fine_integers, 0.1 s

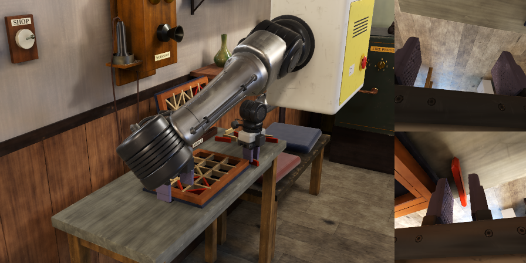R 280 -212 29, 0 0 -100, -24 -97 0, 24. L 260 300 139, 0 -1 -100, 1 -100 1, 94. Camera -315 1119 668, 49 -80 -35, -85 -53 -1
28045,-21189,2888,-31156,3844,-61,2351,26036,29955,13889,31318,102,-74,9390

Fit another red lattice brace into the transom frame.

27951,-21111,2443,-31150,3851,-61,2350,26014,29981,13889,31319,103,-78,9390
